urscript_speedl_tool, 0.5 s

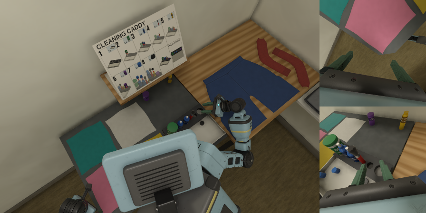R 280 1085 465, -73 65 19, 25 0 97, 39. L -331 1026 -69, 0 100 0, 85 0 -52, 110. Base. Camera 1210, 0 92 40, 100 0 0

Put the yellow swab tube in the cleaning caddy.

speedl(in_tool([0.073, 0.116, 0.035, -0.46, -0.06, 0.41]), a=5) # right
rq_move(148) # right
speedl(in_tool([0.000, 0.000, 0.000, 0.00, 0.00, 0.00]), a=5) # left
rq_move(0) # left
set_base([0.000, 0.000, 0.000])
